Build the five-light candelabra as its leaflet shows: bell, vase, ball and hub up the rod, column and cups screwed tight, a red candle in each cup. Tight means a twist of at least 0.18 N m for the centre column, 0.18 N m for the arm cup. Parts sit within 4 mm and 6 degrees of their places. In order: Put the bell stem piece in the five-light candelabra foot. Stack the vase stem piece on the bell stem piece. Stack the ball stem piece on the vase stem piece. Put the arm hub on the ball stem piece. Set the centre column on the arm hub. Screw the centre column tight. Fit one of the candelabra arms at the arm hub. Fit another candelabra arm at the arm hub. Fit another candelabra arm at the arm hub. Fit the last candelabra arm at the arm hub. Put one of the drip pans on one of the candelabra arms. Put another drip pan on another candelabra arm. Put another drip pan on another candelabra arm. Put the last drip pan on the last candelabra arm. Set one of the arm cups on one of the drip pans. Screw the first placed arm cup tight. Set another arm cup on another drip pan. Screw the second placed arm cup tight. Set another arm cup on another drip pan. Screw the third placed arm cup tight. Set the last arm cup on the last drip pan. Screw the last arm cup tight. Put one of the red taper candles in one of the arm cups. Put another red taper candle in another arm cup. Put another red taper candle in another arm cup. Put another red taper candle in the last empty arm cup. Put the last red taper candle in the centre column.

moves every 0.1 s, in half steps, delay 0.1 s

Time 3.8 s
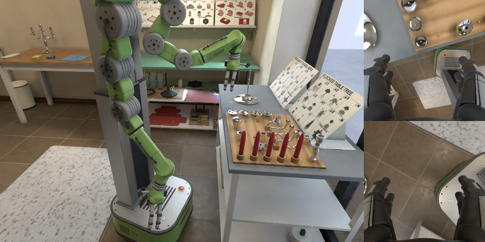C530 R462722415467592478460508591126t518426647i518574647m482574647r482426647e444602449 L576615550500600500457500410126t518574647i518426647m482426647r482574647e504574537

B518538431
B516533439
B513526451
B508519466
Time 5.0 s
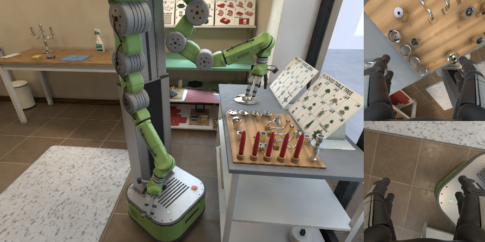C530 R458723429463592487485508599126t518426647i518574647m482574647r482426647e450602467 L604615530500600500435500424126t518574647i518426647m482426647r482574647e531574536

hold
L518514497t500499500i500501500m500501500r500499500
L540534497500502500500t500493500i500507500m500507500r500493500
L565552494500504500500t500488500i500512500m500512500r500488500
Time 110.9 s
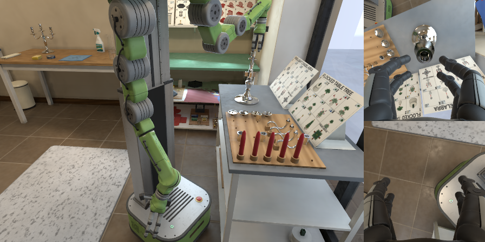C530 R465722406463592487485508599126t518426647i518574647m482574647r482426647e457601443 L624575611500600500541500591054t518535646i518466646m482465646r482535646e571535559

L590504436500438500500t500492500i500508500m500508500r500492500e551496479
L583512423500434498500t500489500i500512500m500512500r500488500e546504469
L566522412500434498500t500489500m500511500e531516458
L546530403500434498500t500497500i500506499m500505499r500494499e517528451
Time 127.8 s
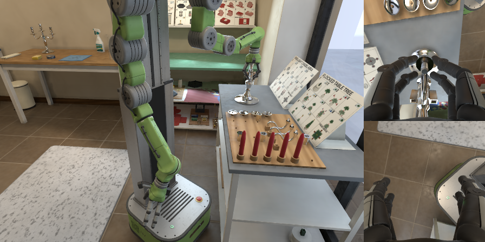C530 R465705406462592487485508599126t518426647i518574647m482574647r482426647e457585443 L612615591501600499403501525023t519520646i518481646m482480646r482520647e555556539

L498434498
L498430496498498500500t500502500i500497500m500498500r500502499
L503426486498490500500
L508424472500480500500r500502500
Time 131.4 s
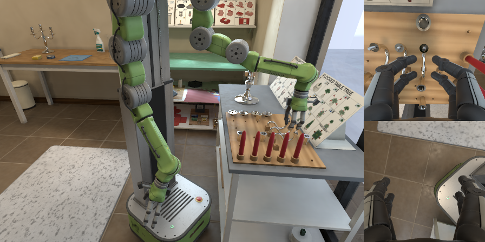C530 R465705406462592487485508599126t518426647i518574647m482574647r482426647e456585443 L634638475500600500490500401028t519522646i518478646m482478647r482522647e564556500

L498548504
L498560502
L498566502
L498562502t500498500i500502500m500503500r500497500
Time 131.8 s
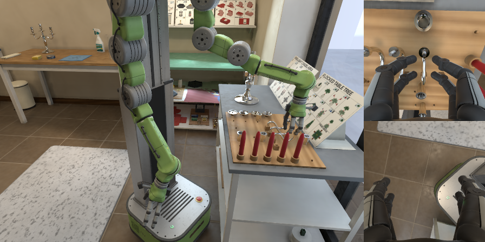C530 R465705406462592487485508599126t518426647i518574647m482574647r482426647e456585444 L634648476499600500490500401028t519522646i518478646m482478647r482522647e566559499

L498548500t500496500i500504500m500505500r500495500
L498532500r500495500
L498516500t500496500i500504500m500505500r500495500
L498504502t500496500i500504500m500505500r500495500
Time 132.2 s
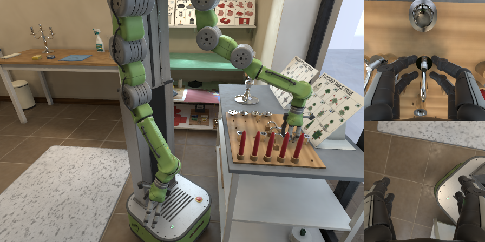C530 R465705406462592487485508599126t518426647i518574647m482574647r482426647e456585444 L634659476500600500490500401022t519518646i518481646m482481647r482518647e569561498

Lt500496500i500504500m500505500r500495500
Lt500496501i500504501m500505500r500494500
Lt500496501i500504501m500505500r500494500
Lt500496500i500504500m500505500r500499500
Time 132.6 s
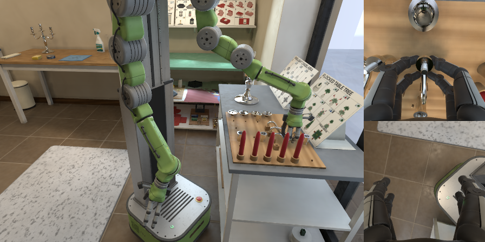C530 R465705406462592487485508599126t518426647i518574647m482574647r482426647e456585444 L634659476500600500490500401013t519514646i518485646m482486647r482513647e569562498

Lt500494500i500506500m500500499
Lt500494498i500508497m500508497r500490496
Lt500485493i500521490m500522489r500476488
Lt499477486i500533480m500534480r500465479
Lt499475485i500536477m500537477r500463476
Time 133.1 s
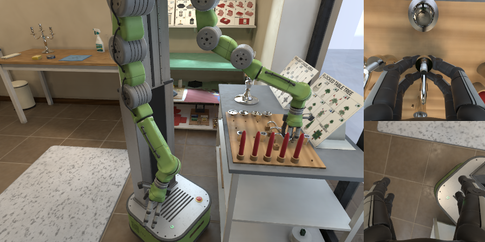C530 R465705406462592487485508599126t518426647i518574647m482574647r482426647e456585443 L634659476500600500490500401006t519510647i518488647m482488647r482511647e569562498

Lr500464477
L498492500
L498482500t500477486
L498466500t500479488i500532481m500533481r500468481
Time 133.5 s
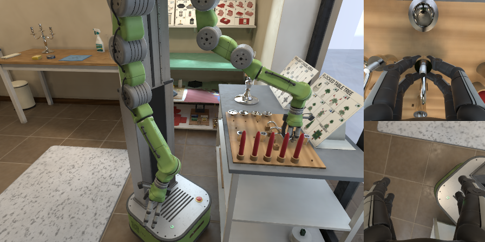C530 R465705406462592487485508599126t518426647i518574647m482574647r482426647e456585444 L634658476500600500490500401005t518509646i518488646m482489646r482510646e569562498

L498450502t500484491i500526486m500527486r500474486
L498448502t500482491i500528485m500528485r500472485
Re500498500 L498458500t500480489i500531482m500531482r500469482e492496501
L498474500t500477487i500534479m500534479r500466479
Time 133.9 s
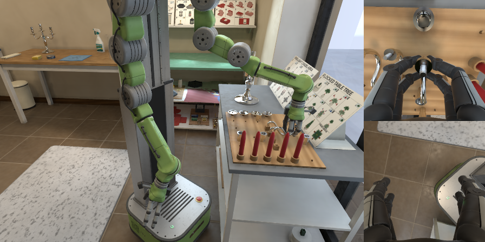C530 R465705406462592487485508599126t518426647i518574647m482574647r482426647e456585444 L634649476500600500490500401005t519510646i518488647m482488646r482510646e566560499

Lt500476486i500535477m500536477r500464477
hold
Li500535478
hold
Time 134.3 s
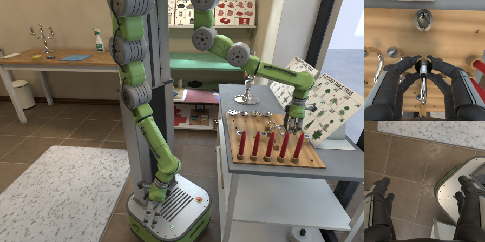C530 R465705406462592487485508599126t518426647i518574647m482574647r482426647e456585443 L634647476500600500490500401005t519509646i518489646m482489646r482510646e565560500

hold
hold
L498496502
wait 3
L498470504500510500500
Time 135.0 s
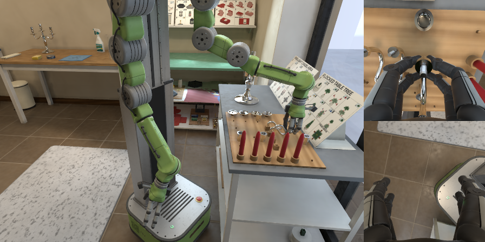C530 R465705406462592487485508599126t518426647i518574647m482574647r482426647e456585443 L634647476500600500490500401005t519509646i518489646m482489646r482510646e565560500

L497440512500522500500
L492418530500540500500
L485410551502554500500
L481412569502560500500
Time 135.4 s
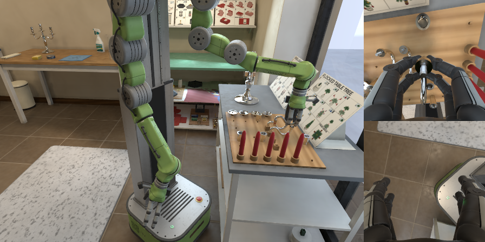C530 R465706405462592487485508599126t518426647i518574647m482574647r482426647e456585443 L634635480501600500470500405005t519509646i518489646m482489646r482510646e562557502

L479420581500560502500
L478428591500562502500
L478434595502562502500
Re500498500 L476440599502562502500e474496526
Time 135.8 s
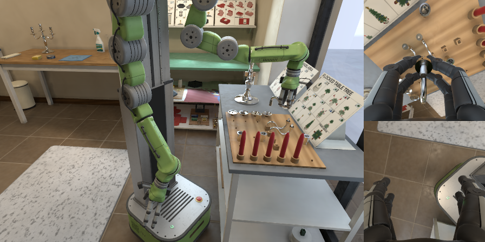C530 R465705406462592487485508599126t518426647i518574647m482574647r482426647e456585443 L630619497501600499432500426005t519509646i518489646m482489646r482510646e554554508

L473444600502560502500e478498525
L473452604502560502500e482496523
L475460607502562502500e488496523
Re500498500 L477464609502562502500e494500524
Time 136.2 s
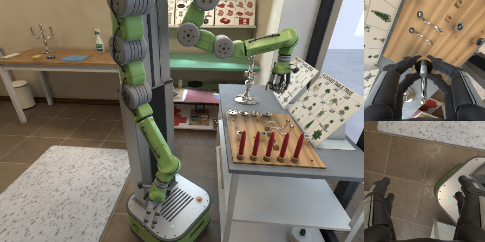C530 R465705406462592487485508599126t518426647i518574647m482574647r482426647e457585443 L625608518501600500408501462005t519509646i518489646m482489646r482510646e548554513

L477466611502560502500e500500524
Re500498500 L477468611502560500500e504500526
Re500498500 L477470611502562500500e508502529
L475468611502562500500e512498531
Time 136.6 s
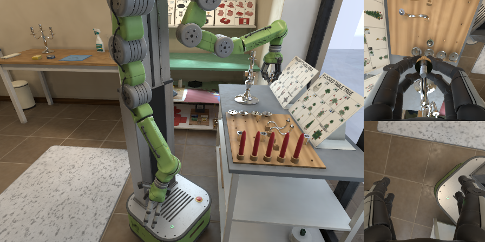C530 R465705406463592487485508599126t518426647i518574647m482574647r482426647e457584443 L621601540501600499400501504005t519509646i518489646m482489646r482510646e548554519

Re500498500 L471466608502560502500e514498535
L465468608502560502500e512494537
L461470608502560500500e508484537
L453476603502560500500e500482534
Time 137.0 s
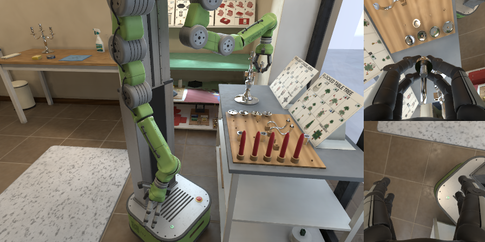C530 R465705406462592487485508599126t518426647i518574647m482574647r482426647e457584443 L615595563500600499412501547005t519509646i518489646m482489646r482510646e550553526

L443482599502560500500e494486534
L434492594502560500500e488496531
L426502589502560500500e484502529
L424512585502560500500e482510527
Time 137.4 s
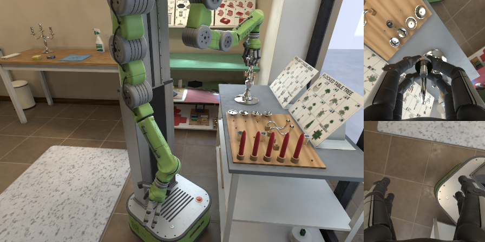C530 R465705406462592487485508599126t518426647i518574647m482574647r482426647e457584443 L603592584500600499439501580005t519509646i518489646m482489646r482510646e549550533

Re498500502 L424520583502560500500e484522531
L434528588502560500500
L452532595502560500500
L477534603504560500500
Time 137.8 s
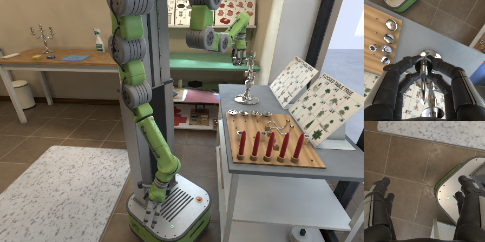C530 R465705406463592487485508599126t518426647i518574647m482574647r482426647e457584443 L589597602500600498479502598005t519509646i518489646m482489646r482510646e546554540

L497532604504560500500
L512526589504552500500
L518518567504540500500
L512508537504522498500
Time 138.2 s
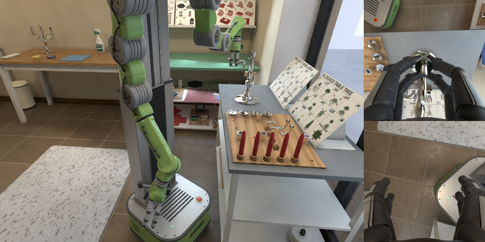C530 R465705406463592487485508599126t518426647i518574647m482574647r482426647e457584443 L589604622499600498518502598005t519509646i518489646m482489646r482510646e551555556

L505500510
hold
hold
hold
